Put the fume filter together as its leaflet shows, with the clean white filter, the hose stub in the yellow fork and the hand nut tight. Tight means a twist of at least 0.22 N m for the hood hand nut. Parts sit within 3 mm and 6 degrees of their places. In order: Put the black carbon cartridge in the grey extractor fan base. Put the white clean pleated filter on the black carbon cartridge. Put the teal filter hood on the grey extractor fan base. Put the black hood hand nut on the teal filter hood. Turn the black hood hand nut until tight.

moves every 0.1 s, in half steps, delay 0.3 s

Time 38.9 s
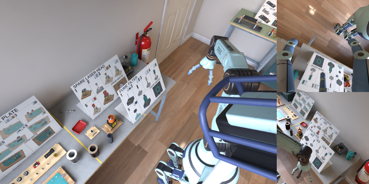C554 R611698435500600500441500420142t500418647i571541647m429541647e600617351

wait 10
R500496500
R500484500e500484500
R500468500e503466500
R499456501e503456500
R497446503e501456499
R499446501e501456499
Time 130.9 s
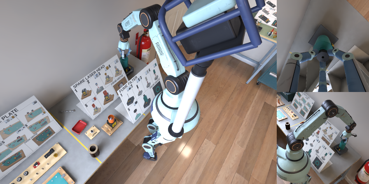C554 R479731510499600500576500435026t500478646i518511646m482510647e519614455

Rt500504499i494497498m506497498
Rt500499500i501501500m499500500
Rt500497500i503502500m498501500
Rt500495500i504502500m496502500
Rt500493500i506503500m493504499
Rt500495500m493505499
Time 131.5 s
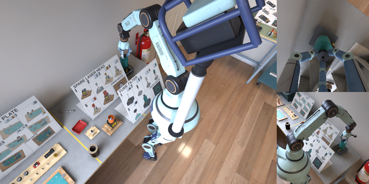C554 R479731510499600500575500434031t500476646i520512647m480511647e519614455

Rt500498500m496503499
Rm499501500
R500502500
R500502500499494498500
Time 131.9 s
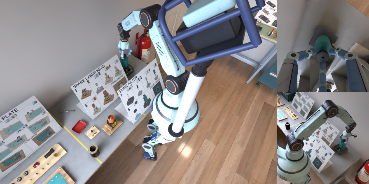C554 R480731510499600500575500434044t500470646i525515647m473515646e519614455

R500502500499458498500m501500500
R499500498500420500500
R500500500501402502500
R500500500500398500500
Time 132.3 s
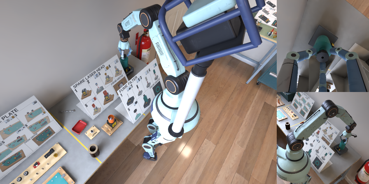C554 R480731510500600499583500445043t500471646i526515647m474515646e519615455

R500500500500396500500
R500500500500398500500
R500500500500398500500
R500500500500400500500
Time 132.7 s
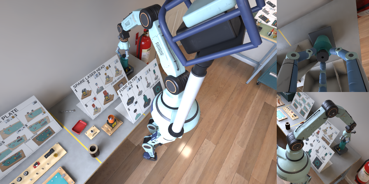C554 R480731510500600500596500527043t500471646i526515647m474515646e519614455

R500500500500400500500
R500500500500398500500
R500500500500396500500
R500500500500398500500
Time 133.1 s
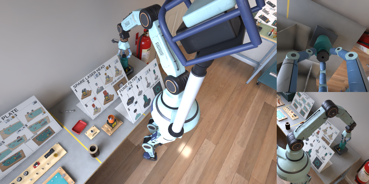C554 R480731510500600500560500580043t500471646i526515647m474515646e519614455

R500500500500398500500
R500500500500398500500t500505500i496497500m504498500
R500500500500398500500
R500500500500406500500t500505500i496498500m504498500
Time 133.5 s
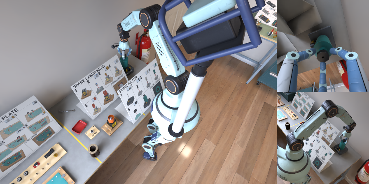C554 R480731510500600500477500597043t500471646i526515647m474515646e519614455

R500500500500440500500t500505500i495498500m504497500
Rt500505500i496498500m504497500
Rt500499500i496498500m504497500
R500500500500500500500t500499500i500499500m504498500
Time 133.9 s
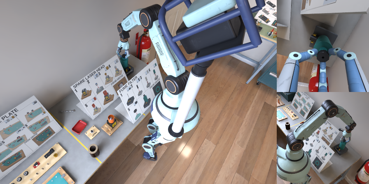C554 R480731510500600500429500571032t500477647i521512647m479512647e519614455

Rt500505498i495497498m505497498
R500500500500508500500t500513495i486492493m513493493
R500500500500546500500t500515494i483491491m515491491
R500500500500584500500i484491492
R498498501500602500500i483491491m515491492
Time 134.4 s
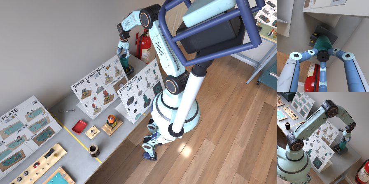C554 R480731510500600500430500571029t500477647i520511647m481511647e519614454

R498498501500608500500t500515494i481490490m517490491
R500498500500610500500t500517492i479489488m519489489
R500498500500608500500t500518492i478489488m520489489
R501498502500606500500
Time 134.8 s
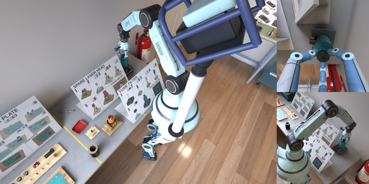C554 R480731510500600500484500599027t500478646i519510646m482510646e519614455

R501498502500608500500
R501498502501608502500
R501498502501602502500
R501498502500578500500i476492488m518485489
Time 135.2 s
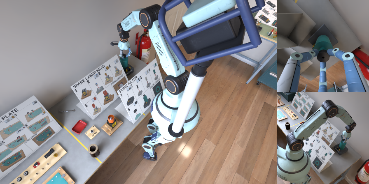C554 R480731510500600499561500579027t500479646i519510646m483511646e519615455

R501498502499554498500
R502500499500540500500i475496488m516482488
R502500499502538499500
R502500499502538499500i474498488m516481488
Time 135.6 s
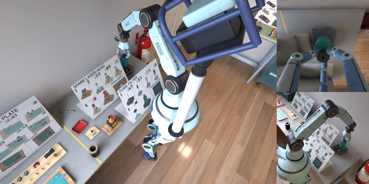C554 R479731510500600499597500526026t500480646i520506646m484514646e519615455

R502500499500540500500
R502500499500540500500i474499488m515480488
R502500499500540500500
R502500499500538500500i473501488m514479489
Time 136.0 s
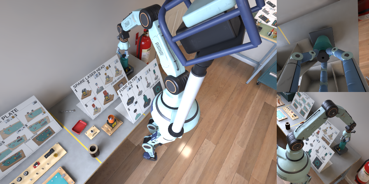C554 R479731510500600500600500494026t500480646i520506646m484514646e519614455

R502502499500536500500
R502502499499524498500i472502488m513478489
hold
Ri472504488m513477488
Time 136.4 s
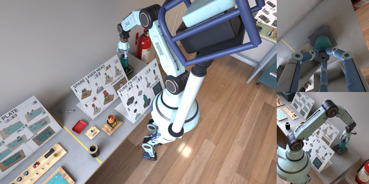C554 R479731510500600500594501467026t500480646i520506646m484514646e519614455

R502500499500502500500
Rt500512494i479500491m513484491
Rt500504498i493500498m504494498
Rt500499500i501500500m499500500
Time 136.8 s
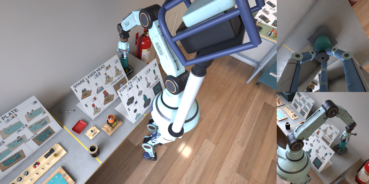C554 R479731510500600500593500463026t500480646i519506646m484514646e519615455

Rt500497500i503502500m497501500
Rt500496500i504504500m495502500
Rt500483500i514513500m483507500
Rt500475499i520517500m479509500
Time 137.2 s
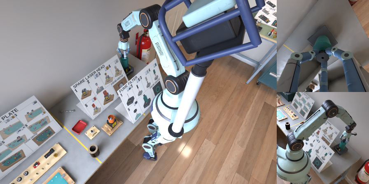C554 R480731510500600500593500463029t500478646i521505646m483515646e519614455

Rt500481500i515513500m483507500
Rt500491500i508507500m490503500
hold
hold
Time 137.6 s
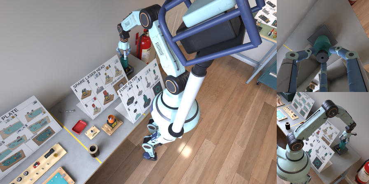C554 R480731510500600500593500463064t500458646i535518646m467521646e519614455

Ri500501500
R500498500
R499486498
R500472500
R500450500
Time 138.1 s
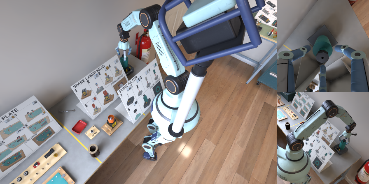C554 R480731510500600500593500463075t500454647i539522646m461523646e519614455

R500434500
R500426500
R500432500
R500448500
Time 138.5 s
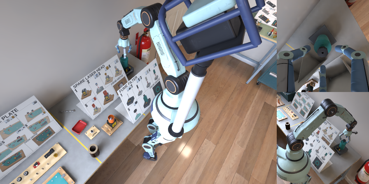C554 R480721510500600500593500463075t500454647i539523646m461523646e521610451

R500466500
R500484500
hold
hold
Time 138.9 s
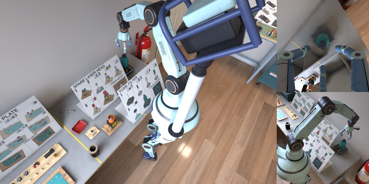C554 R480709510500600500593500463075t500454647i539523646m461523646e524606447

hold
hold
hold
hold
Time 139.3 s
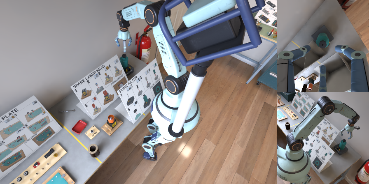C554 R480709510500600500593500463075t500454647i539523646m461523646e524606447

hold
hold
hold
hold
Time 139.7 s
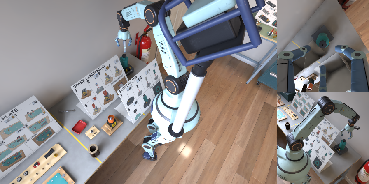C554 R480709510500600500593500463075t500454647i539523646m461523646e524606447

hold
hold
hold
hold
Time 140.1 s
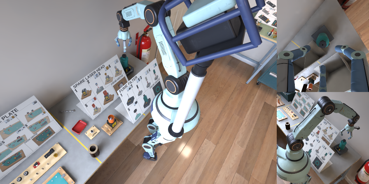C554 R480709510500600500593500463075t500454647i539523646m461523646e524606447

done
